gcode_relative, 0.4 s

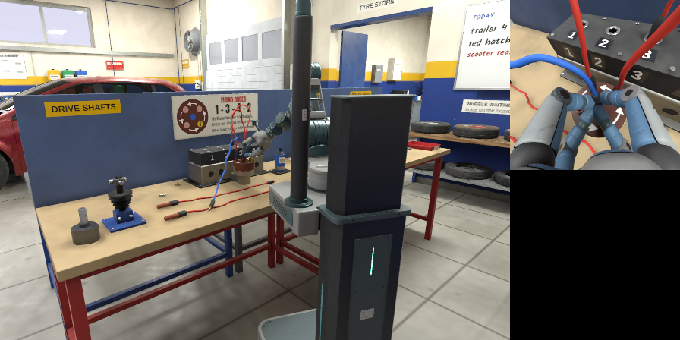R 634 160 159, 40 64 -65, 22 -76 -61, 1, tips 0 -13 153, 22 0 157, 0 7 150, -10 0 151. Base. Camera -920 536 500, 93 -25 -26, -27 -96 -1

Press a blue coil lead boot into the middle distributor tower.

G91 G1 X-0.8 Y-0.4 Z3.4 A-1.8 B1.1 C-0.1 S7.3
M100 (thumb) 0.0 -12.2 5.2
M100 (index) 21.4 0.0 9.2
M100 (middle) 0.0 14.5 8.3
M100 (ring) -15.5 0.0 8.2
